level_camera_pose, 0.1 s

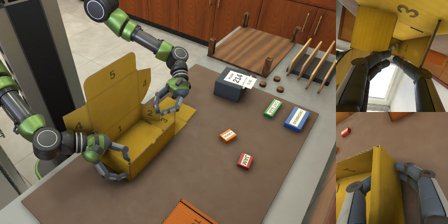R -130 685 470, 73 63 -26, -55 31 -77, 13, tips 0 -15 142, 12 12 144, -12 18 145. L -25 643 693, -54 27 -80, 84 23 -49, 3, tips 0 10 145, 12 -10 146, -12 -11 147. Base. Camera 733, 0 68 73, 100 0 0
R467671367573563474445531423013t500500500i500500500m500500500 L494661423446527420584523451003t500500500i500500500m500500500 B500500500

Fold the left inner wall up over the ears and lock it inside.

R467672368573563475445532423000t500511496i500485494m500484495 L493662423445526421583524450006t500502500i500499501
